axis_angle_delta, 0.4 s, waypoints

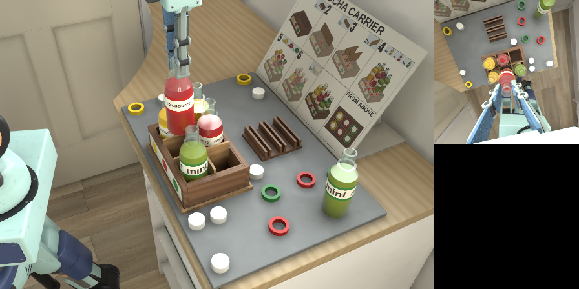R 370 141 299, -1 0 -100, 32 -95 0, 25. Base. Camera 355 -557 738, 9 73 -68, 99 -12 0

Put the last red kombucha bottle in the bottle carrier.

position: 0.1 0.0 -5.6; gripper: 1.2
base: 0.0 0.0 0.0
